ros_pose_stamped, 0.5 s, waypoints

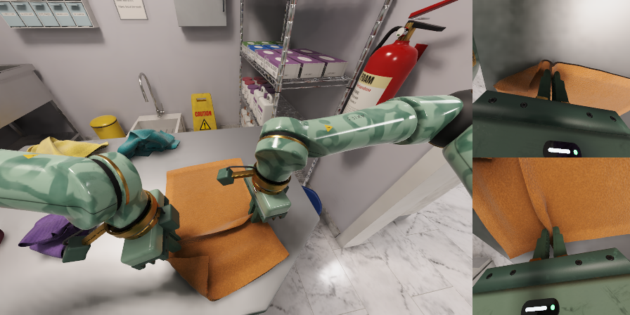R 406 -92 857, -1 14 -99, 99 13 1, 9. L 372 93 858, 2 -17 -98, 99 13 0, 5. Base. Head -10 42. Camera 224 -14 1217, 73 -13 -67, -17 -98 0
right_pose: {position: {x: 0.4058, y: -0.0916, z: 0.8571}, orientation: {x: -0.659, y: -0.749, z: -0.052, w: 0.051}}
right_gripper: {position: 0.0085}
left_pose: {position: {x: 0.3723, y: 0.0929, z: 0.8578}, orientation: {x: 0.658, y: 0.748, z: -0.059, w: 0.064}}
left_gripper: {position: 0.0052}
base: {forward: 0.0000, left: 0.0000, turn_left: 0.000}
head: {pan: -0.174, tilt: 0.730}

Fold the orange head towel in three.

right_pose: {position: {x: 0.4053, y: -0.0924, z: 0.8705}, orientation: {x: -0.659, y: -0.749, z: -0.049, w: 0.052}}
right_gripper: {position: 0.0046}
left_pose: {position: {x: 0.3731, y: 0.0929, z: 0.8683}, orientation: {x: 0.658, y: 0.748, z: -0.059, w: 0.063}}
left_gripper: {position: 0.0000}
